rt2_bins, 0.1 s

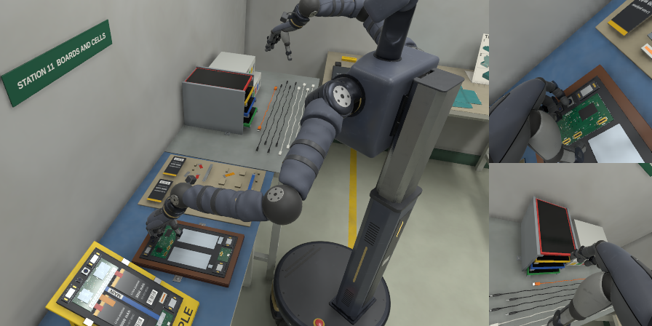R 504 -38 429, 0 0 -100, 100 0 0, 96, tips 15 -12 123, 21 106 124, 4 106 125, -13 107 122, -28 104 102. L 307 637 39, -11 -8 -99, -82 -55 14, 42, tips 15 -7 119, 14 -85 119, 7 -44 74, -10 -40 66, -22 -39 59. Base. Camera -428 1020 957, 57 -55 -61, -67 -74 5

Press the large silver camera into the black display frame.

0 128 128 128 128 128 128 0 128 128 128 128 128 128 128 128 128 128 128 128 128 128 128 128 128 125 128 128 128 140 128 128 128 128 128 128 128 128 128 128 128 128 128 128 128 128 128 128
